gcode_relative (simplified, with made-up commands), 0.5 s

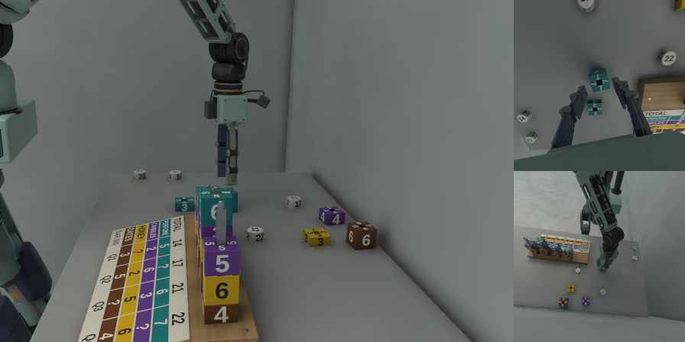R 518 36 895, 0 0 -100, 11 -99 0, 58. Base. Camera 308 -993 1197, 25 93 -27, 97 -25 4

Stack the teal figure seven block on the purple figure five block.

G91 G1 X-0.1 Y0.1 Z-36.0 A0.0 B0.0 C-0.2 S57.7
